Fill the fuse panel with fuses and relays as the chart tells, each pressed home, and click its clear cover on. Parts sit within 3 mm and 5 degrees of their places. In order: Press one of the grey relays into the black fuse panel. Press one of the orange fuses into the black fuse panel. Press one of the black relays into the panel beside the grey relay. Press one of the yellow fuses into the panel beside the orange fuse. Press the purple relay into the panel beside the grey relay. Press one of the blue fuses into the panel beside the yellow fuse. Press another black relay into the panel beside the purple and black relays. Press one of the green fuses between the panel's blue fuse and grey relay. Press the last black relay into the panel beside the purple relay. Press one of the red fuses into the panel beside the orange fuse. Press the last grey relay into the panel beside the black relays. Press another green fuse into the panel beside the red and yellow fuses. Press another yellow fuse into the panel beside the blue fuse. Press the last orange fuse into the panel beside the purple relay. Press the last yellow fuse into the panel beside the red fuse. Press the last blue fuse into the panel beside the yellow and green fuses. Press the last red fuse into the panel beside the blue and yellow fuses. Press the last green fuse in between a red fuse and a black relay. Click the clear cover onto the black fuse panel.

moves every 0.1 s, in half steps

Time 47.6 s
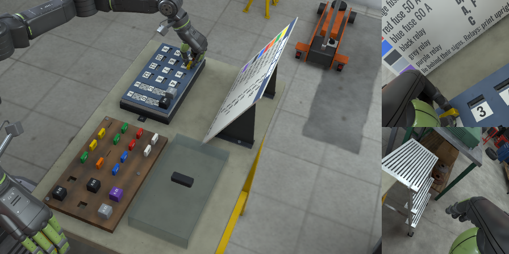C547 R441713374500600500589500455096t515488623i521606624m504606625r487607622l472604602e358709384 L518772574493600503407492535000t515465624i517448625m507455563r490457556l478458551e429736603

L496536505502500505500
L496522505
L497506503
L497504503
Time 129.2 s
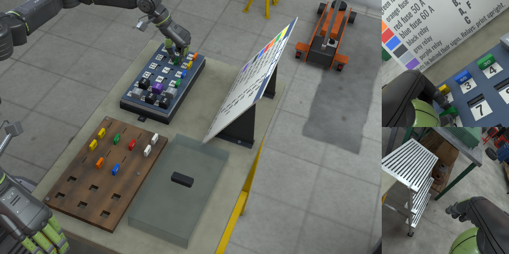C547 R441713374500600500589500455096t515488623i521606624m504606625r487607622l472604602e359709384 L506772579503600498406503535000t515463624i516446625m506455563r490457556l478458551e413737615

L499506504
L499504504
hold
hold
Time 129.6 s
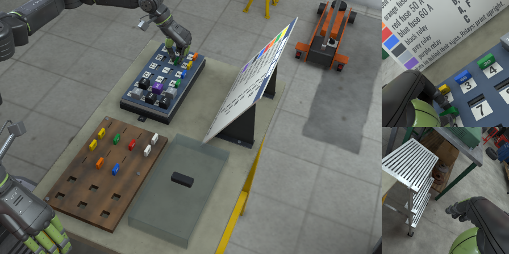C547 R442714374500600500589500455096t515488623i521606624m504606625r487607622l472604602e359709384 L506772579500600499406501535000t515463624i516446626m506455563r490457556l478458551e414737615

L497500501t503473488i506528485
L498498499t501491497i502510496
L498498499t500501500i500499500
L498494499t500503500i500497500
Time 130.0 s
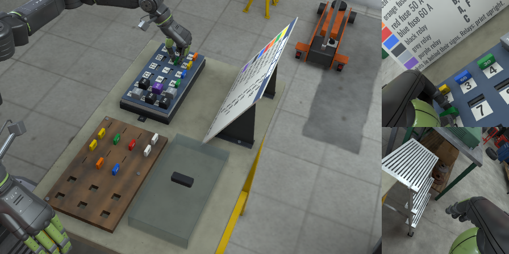C547 R442713374500600500589500455096t515488623i521606624m504606625r487607622l472604602e359709384 L506772579500600500406500535000t515464624i516445626m506455563r490457556l478458551e414737615

L498482499t500505500i499495500
L498468499t500507500i499491499m500502503r500502503l501502503
L496464499m500501503r500501503l500501503
L496468499t500502501i499495500m500501507r500502506l500501504
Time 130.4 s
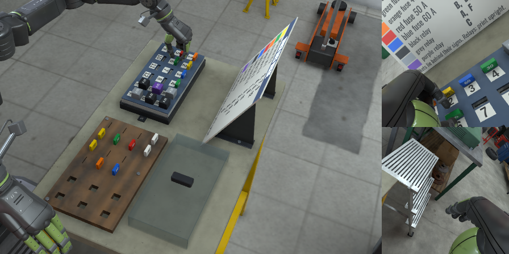C547 R442713374500600500589500455096t515488623i521606624m504606625r487607622l472604602e359709384 L506767579500600500406500535010t515471624i516437625m507456565r490458558l478459553e415736614

L498478499500504500500i500499500m500500504l500501502
L499488497500506500500t500498500l501502504
L498492499500504500500i500501500m500500502r500500502
Lr500500502l501501503
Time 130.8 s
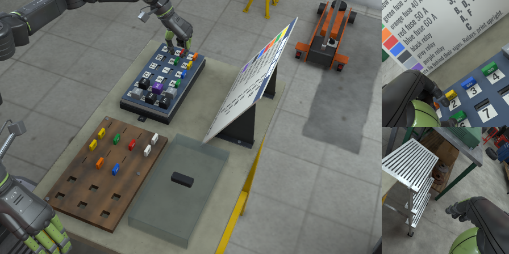C547 R442713374500600500589500455096t515488623i521606624m504606625r487607622l472604602e359709384 L506764579500600500407500538009t515470624i515436625m507456570r490459563l478461557e416736613

L498494499m500500502r500500502
Lm500500502r500500502l500500502
Lm500500502r500500502
Lm500500502
Lt499496500i500505500m499500502
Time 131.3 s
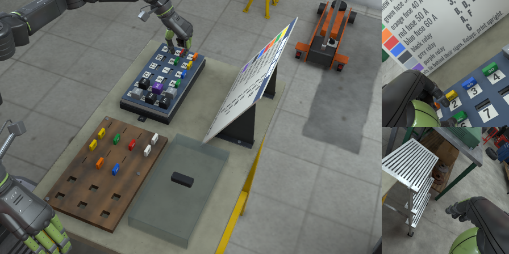C547 R442713374500600500589500455096t515488623i521606624m504606625r487607622l472604602e359709384 L506764579500600500407500538009t515470624i515436625m507457573r490459566l478461560e416736613

L496500499
Lt500496500i501505500
L497500501t500496500i500505500
Li500505500
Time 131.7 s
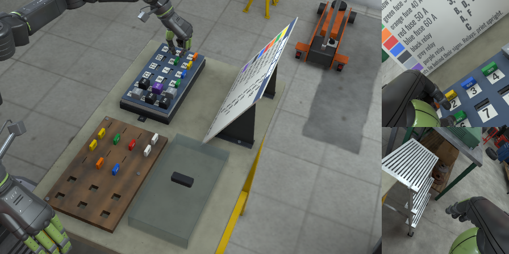C547 R442713374500600500589500455096t515488623i521606624m504606625r487607622l472604602e359709384 L506764579500600500407500538001t515465624i516441626m506457574r490459566l478461560e416736613

Lt500497500i500505500
Lt500496500i501506500
hold
L496498499t500496500
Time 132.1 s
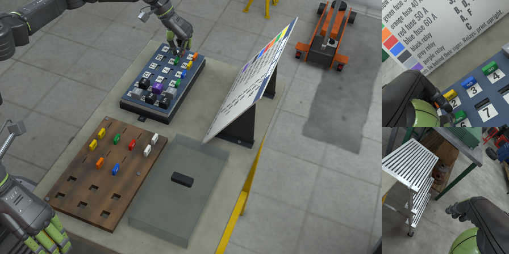C547 R442713374500600500589500455096t515488623i521606624m504606625r487607622l472604602e359709384 L506765579500600500407500538000t515461624i517447626m506457574r490459566l478461560e416736613

L496506499t500496500
L498518499t500498499i500505498
L498526499t501489496i502513495m501500498r500500498l501499498
L496530499t501496498i501506498m501500497r500500497l501499497
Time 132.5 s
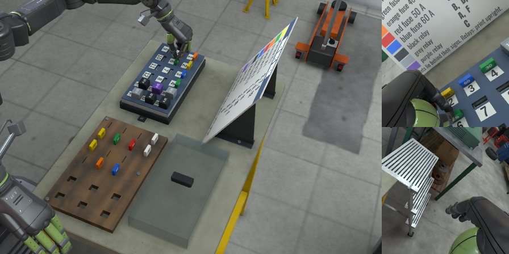C547 R442713374500600500589500455096t515488623i521606624m504606625r487607622l472604602e359709384 L506769579500600500407500538000t515460624i517450625m506457574r490459566l478461559e415736614

L496526500
L496534500t502486495i503513495m500500497r500500497l500500498
L497536501t503476490i504523489m500500497r500500497l500500498
L497532501t504472487i504527485m500500497l500500498
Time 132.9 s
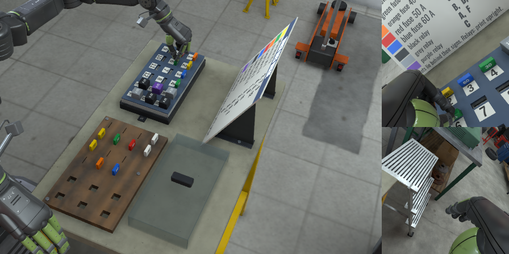C547 R441713374500600500589500455096t515488623i521606624m504606625r487607622l472604602e359709384 L506769579502600499407503537000t514460624i520452625m507457570r490459562l479460556e414737614

L497516501i502525486m500500497r500500497l501499498
L497498501m500500497l501499498
L499480502i504526486m500500497r500499497l500499498
L497466501m500500497l500500498
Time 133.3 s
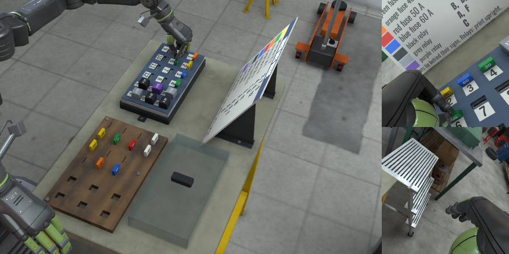C547 R442714374500600500589500455096t515488623i521606624m504606625r487607622l472604602e359709384 L506768579500600500407500538000t511458623i518452625m507456566r490459559l479459553e415737614

L496470499t506481493i503517492m500499498r500499498l500499498
Lt506486495i502511495r500499499l500499499
Lm500499501r500499501l500500501
Lt506481493i503515493m500500502r500500501
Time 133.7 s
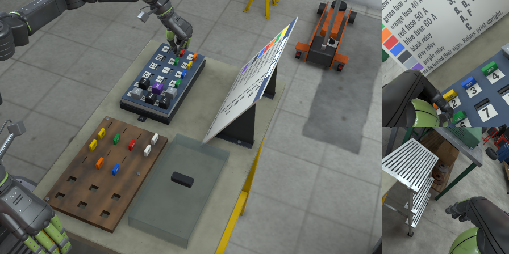C547 R442713374500600500589500455096t515488623i521606624m504606625r487607622l472604602e359709384 L506764579500600500407500538000t512459624i517452625m507456564r490458557l478459552e416736613

L497496497t506472487i505525486
L487488484t505481492i503516492m500501503r500501502l501500501
L476482469t505500499i500497499m500501505l501502503
L464484451t505514501i498483501m500501507r500501506l501502504
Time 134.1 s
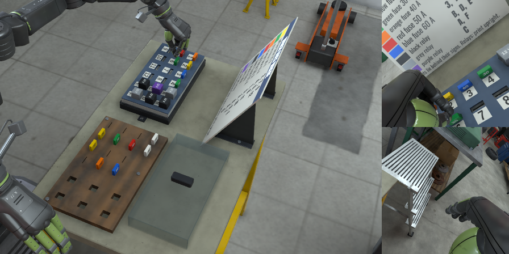C547 R442713374500600500589500455096t515488623i521606624m504606625r487607622l472604602e359709384 L504763576500600500407500538000t511458623i518451625m507456568r490459560l479460554e415736614

L454488436t504515501i498483501m500500506l501502503
L447494427r500501505l500500502
L444496419l500500502
L441496416
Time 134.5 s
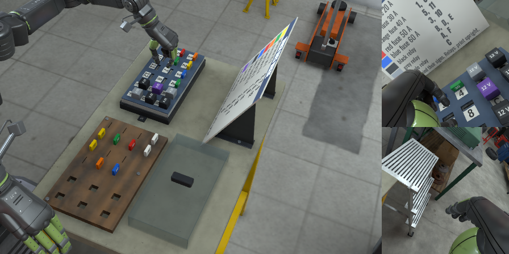C547 R442713374500600500589500455096t515488623i521606624m504606625r487607622l472604602e359709384 L493762560500600500407500538012t515472624i516434626m507456574r490460566l479461558e414736615

L439496415i499499500
L441496416l500500501
L441498416500502500500t500499500
L441498416e529496477
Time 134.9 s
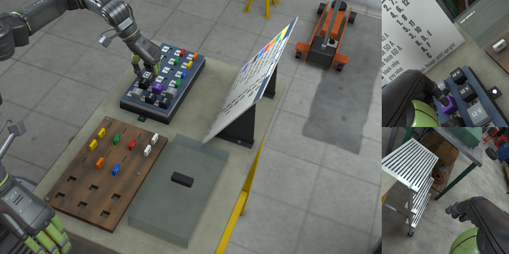C547 R442713374500600500589500455096t515488623i521606624m504606625r487607622l472604602e359709384 L480762542500600501408500538013t515473624i515434626m507456574r490460566l479461559e418736612

L441496416e536492469
L441496416e543494463
L441498416e548492457
L441496416e553490448
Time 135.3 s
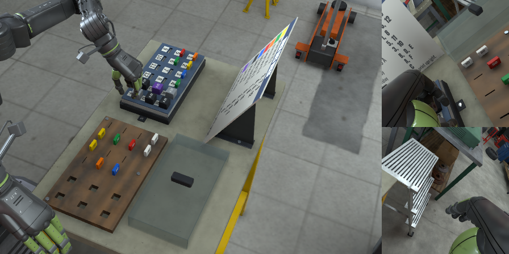C547 R442714374500600500589500455096t515488623i521606624m504606625r487607622l472604602e359709384 L468762523500600501408500538012t515472624i515434626m507456574r490460566l479461559e428735604

L441498416e557494439
L440504418
L445514422
L457526442
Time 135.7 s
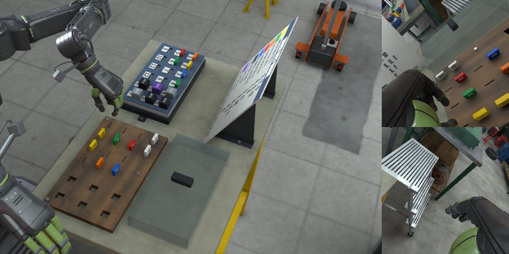C547 R442714374500600500589500455096t515488623i521606624m504606625r487607622l472604602e359709384 L456763505500600501408500538012t515472624i515434626m507456574r490460566l479461559e440733589

L472536463
L487534484
L493526495
L497512501
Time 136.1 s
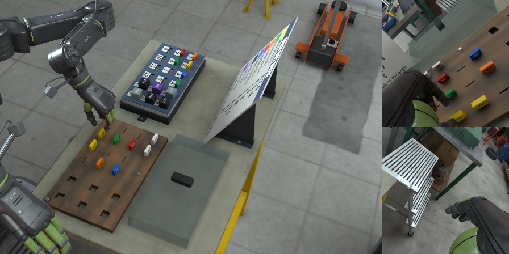C547 R442714374500600500589500455096t515488623i521606624m504606625r487607622l472604602e359709384 L452771500500600501408500538012t515472624i515434626m507456574r490460566l479461559e443736583

hold
hold
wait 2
L499498502
L501498503
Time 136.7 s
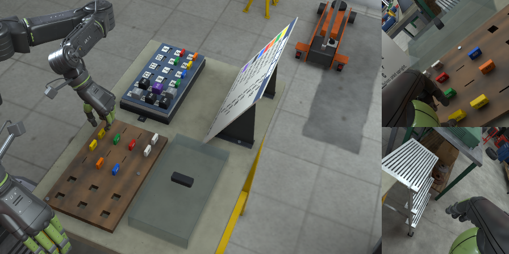C547 R442713374500600500589500455096t515488623i521606624m504606625r487607622l472604602e359709384 L452771500500600501408500538012t515472624i515434626m507456574r490460566l479461559e443736584

hold
hold
hold
L497518501t500497500i501505500
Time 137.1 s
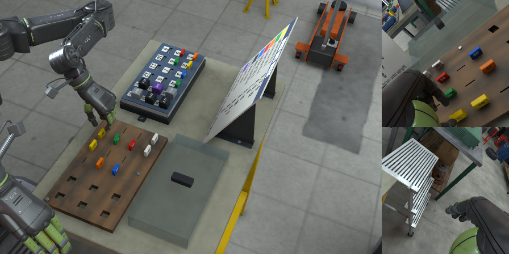C547 R442713374500600500589500455096t515488623i521606624m504606625r487607622l472604602e359709384 L452772500500600501408500538012t515472624i515434626m507456574r490460566l479461559e443736584

L497534501
L497530501t500497500
L497518501t500497500i500505500
Li500504500
